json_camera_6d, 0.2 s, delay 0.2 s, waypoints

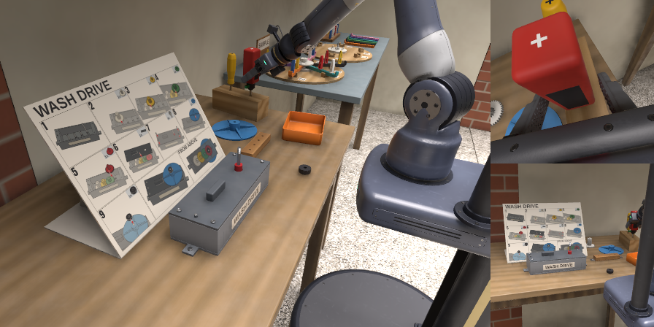R 21 -285 1172, -65 32 69, 56 -40 72, 68. Base. Camera 493, 4 -86 -51
{"arm": {"position": [0.021, -0.285, 1.172], "rotation": [-0.509, -0.857, -0.079, 0.563, -0.401, 0.723], "gripper": 0.068}, "base": [0.000, 0.000, 0.000]}

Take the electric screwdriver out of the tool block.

{"arm": {"position": [0.022, -0.305, 1.163], "rotation": [-0.569, -0.822, -0.012, 0.557, -0.397, 0.730], "gripper": 0.068}, "base": [0.000, -0.001, -0.001]}
